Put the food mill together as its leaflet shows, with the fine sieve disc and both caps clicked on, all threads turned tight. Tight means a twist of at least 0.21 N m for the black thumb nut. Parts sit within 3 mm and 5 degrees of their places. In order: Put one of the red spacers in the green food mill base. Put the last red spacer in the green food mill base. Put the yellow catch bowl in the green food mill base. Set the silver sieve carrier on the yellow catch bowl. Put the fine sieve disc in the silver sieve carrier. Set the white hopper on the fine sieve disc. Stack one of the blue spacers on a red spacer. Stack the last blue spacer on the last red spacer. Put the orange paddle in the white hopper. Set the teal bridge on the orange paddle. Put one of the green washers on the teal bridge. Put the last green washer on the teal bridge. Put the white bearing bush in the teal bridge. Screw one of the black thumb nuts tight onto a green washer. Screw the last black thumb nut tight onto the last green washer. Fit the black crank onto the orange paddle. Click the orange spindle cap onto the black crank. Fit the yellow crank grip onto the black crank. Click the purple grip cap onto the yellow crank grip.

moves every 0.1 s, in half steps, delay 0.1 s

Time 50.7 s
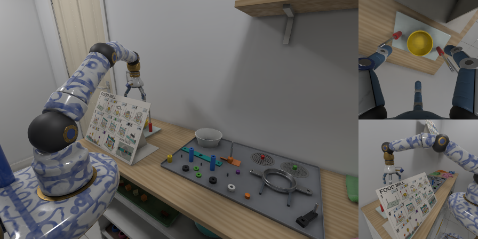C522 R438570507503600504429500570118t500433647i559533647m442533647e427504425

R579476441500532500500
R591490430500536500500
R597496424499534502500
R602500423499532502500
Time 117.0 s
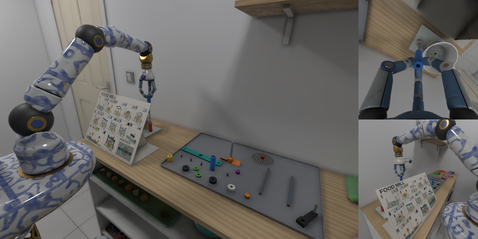C522 R456560494501600499417501556016t500484646i514508646m487508646e418490424

R501506498
R500504500
R500502500
hold
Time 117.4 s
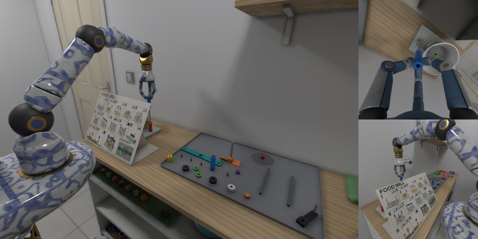C522 R456562494501600499417501556015t500484646i514508646m487508646e418490424

hold
R500508500
R500520500
R500538500
R500554500
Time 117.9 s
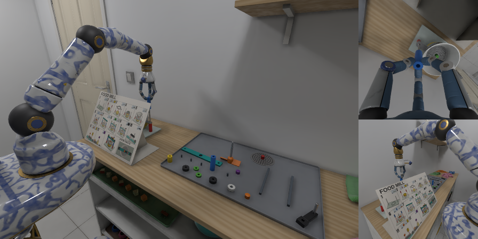C522 R456564494501600499417501556015t500484646i514508646m487508646e419490424

R499564502
R499566502
R498558499
R498546499
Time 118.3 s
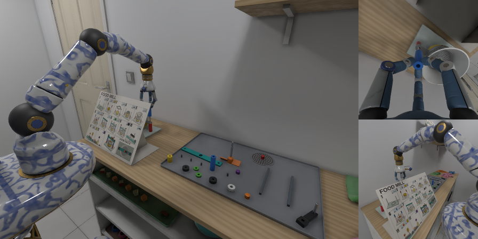C522 R456577495501600499417501556015t500484646i514508646m487508646e420493426

R500530500
R500522500
hold
hold
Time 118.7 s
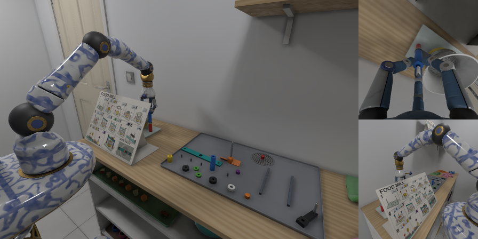C522 R456585495501600499417501556015t500484646i514508646m487508646e421495427

hold
Rt500509495i489493494m510494495
Rt500503498i496498498m503498498
Rt500499500i501500500m499500500
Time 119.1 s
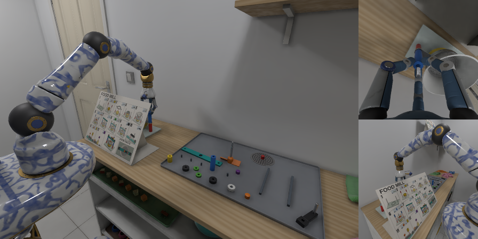C522 R456585495501600499417501556016t500484646i514508646m487508646e421495427

Rt500499500i501501500m499501500
R500500500t500498500i502501500m499501500
Rt500498500i502501500m498501500
Rt500495500i505503500m495503500
Rt500495500
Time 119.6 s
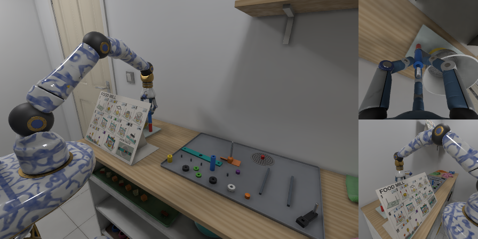C522 R456585495501600499417501556021t500481646i516509646m484509646e421495427

hold
Rm498501500
hold
hold
R501484498
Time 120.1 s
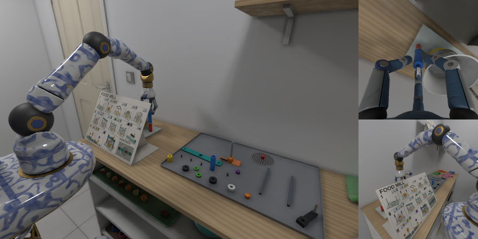C522 R456585495501600499417501556031t500476646i521512646m480512646e421495427

R506470496t500498500i502501500m498501500
R528468480500504500500
R555476461500510500500
R580492442500514500500
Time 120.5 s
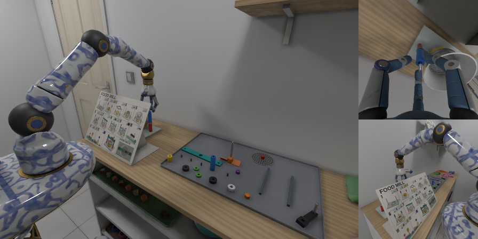C522 R457581494501600499417501556033t500475646i522512646m479513646e422493425

R595506428500514500500
R603514422500514500500
R604516420500516500500
R603516418500516500500
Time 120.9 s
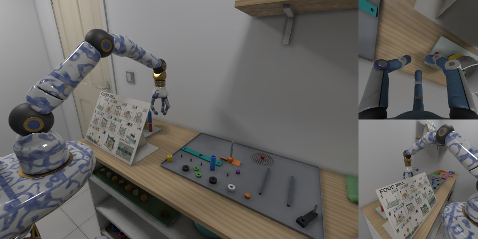C522 R475580481501600499423501564036t500474646i523513647m478513646e429494419

R599516415500516500500
R594514413500516500500
R589516407501516498500
R585516401501516498500
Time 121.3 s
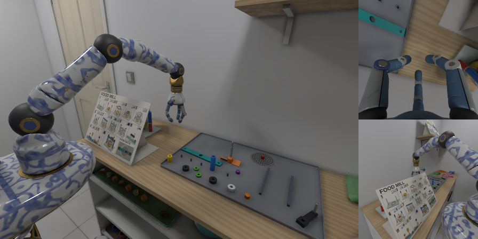C522 R500584460500600499433500574036t500474646i523513647m478513646e439498412

R580514398501516498500
R574516396500516500500
R568516394500516500500
R567516391498516499500
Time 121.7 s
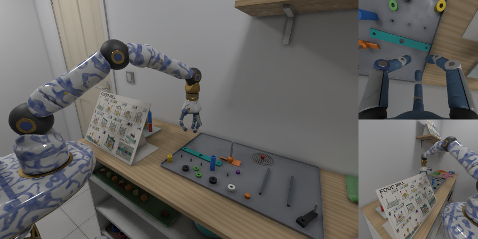C522 R515587440500600500441500581036t500474646i523513647m478513646e447503402

R565514391499516497500
R558512399501514498500
R551512409500512500500
R538510437500510500500
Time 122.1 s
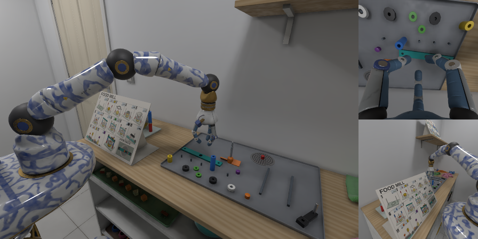C522 R530591416500600500451500587036t500474646i523513647m478513646e455510393

R522506465
R509502484499502497500
R504498495
R501498498
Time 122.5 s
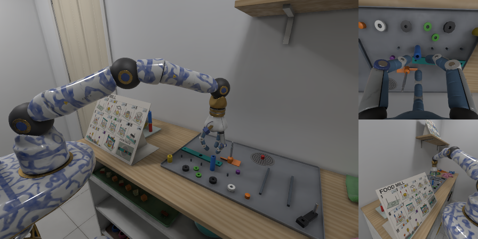C522 R537593404500600500456500590036t500474646i523513647m478513646e458516389

hold
hold
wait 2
R502510501
R501522503
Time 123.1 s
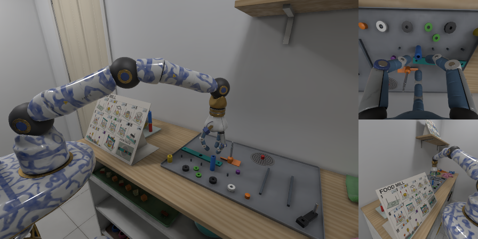C522 R537592404500600499456501590036t500474646i523513647m478513646e458515389

R501536503
R501546503t500502500i498499500m501499500
R502540501i497498499m502498500
R500526500t500506498i491495497m508495497
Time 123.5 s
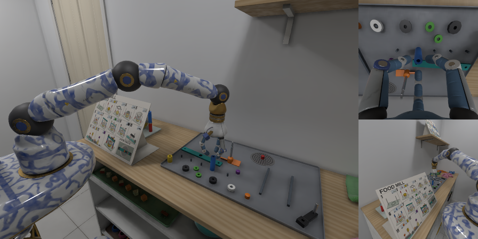C522 R537600404500600499456501590035t500475646i522513646m478513646e459519389

R498514499500502500500t500501500i499499500m501499500
Rt500504499i494497498m505497498
Rt500497502i504502502m497502502
Rt500500501i500500501m499500501
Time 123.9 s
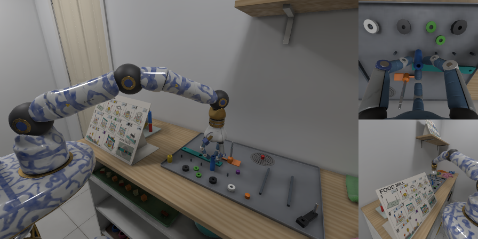C522 R537604404500600499457501590024t500479645i517509645m483510645e460520389

Rt500503501i499499502m501499502
Ri497498501
Rt500505500i496498500m504498500
Rt500505500i496498500m505498500
Rt500503499i495498498m504498498
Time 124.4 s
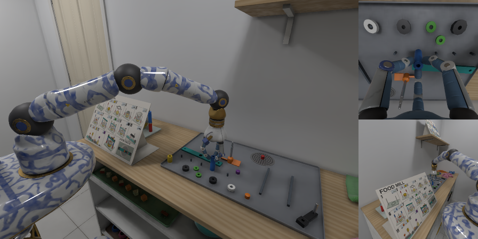C522 R537604404500600499457501590021t500482647i516509647m483509647e460520389

Rt500507497i489494495m510494495
Rt500511494i484490490m515491491
Rt500512494i484490490m515491491
hold
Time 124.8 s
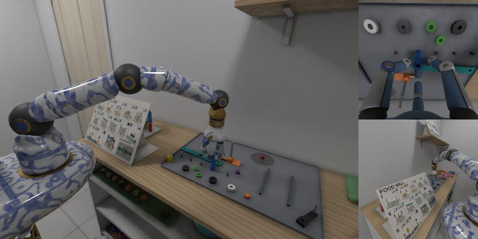C522 R537603404500600499457501590017t500484646i514508647m485508646e460520389

Ri485491491
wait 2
R500484500
R497468503
R484456516500502500500
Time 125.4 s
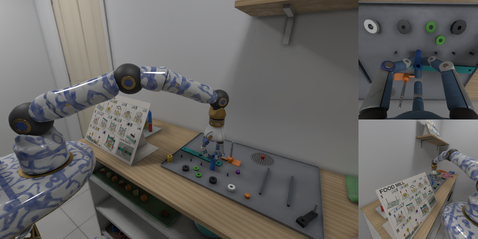C522 R537602404500600499457501590016t500484646i513508646m486508646e460520389

R466448533500504500500
R442448557500506500500
R423454576499510502500e445424539
R413456585499510502500
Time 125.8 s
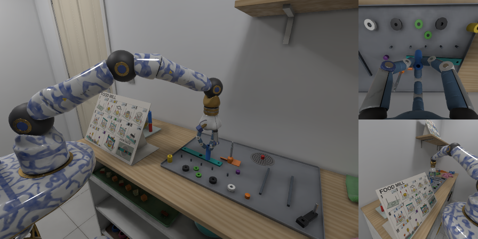C522 R532593409501600499459501591016t500484646i513508646m486508646e454508392

R413456585499510502500
R414458583499512502500
R413458585499512502500
R413458585501510503500
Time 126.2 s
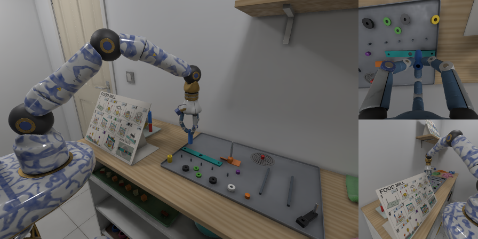C522 R514584428501600499466501594015t500484646i513508646m486508646e440494400

R413456585502510501500
R414456581500512500500
R414458583499512502500
R413458585499510502500i486490491m514493492
